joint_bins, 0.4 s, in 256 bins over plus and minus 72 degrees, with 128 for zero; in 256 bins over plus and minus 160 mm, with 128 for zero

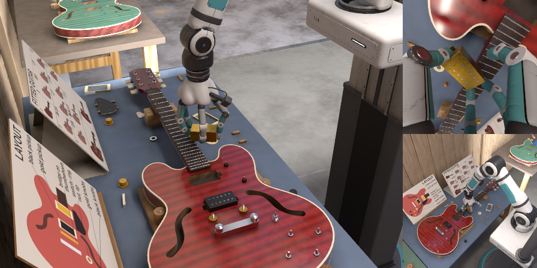R joints 0 43 112 -1 24 31, 543 -2 121, 2 -1 -100, 87 -49 2, 62, tips 0 -56 147, 53 -17 147, 16 26 150, -16 25 150, -111 -36 130. Torso joints 884. Base. Camera 898 971 802, -29 -77 -56, -93 37 -3

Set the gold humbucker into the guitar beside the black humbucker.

109 136 112 127 136 108 75 128 128 128 128 128 128 128 128 128 128 128 128 128 128 128 128 128 128 128
